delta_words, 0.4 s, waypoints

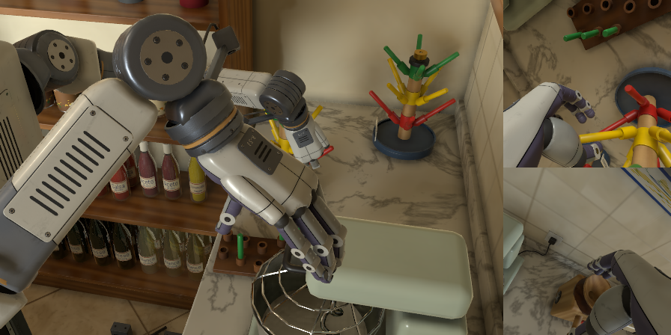R 21 414 393, 0 100 0, 93 0 -36, 96, tips 15 -12 123, 21 106 124, 4 106 125, -13 107 122, -28 104 102. L 112 746 996, 16 58 80, -38 -71 59, 35, tips 15 -22 124, 24 -72 125, 6 -72 125, -10 -40 61, -22 -40 55. Base. Camera 969, -1 63 78, 100 1 0

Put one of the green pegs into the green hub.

R left 1 L left 20 down 26 near 41 tipnear 11 cw 7 tipright 5t500501500i500500500m500500500r500500503l501501505 B500500500
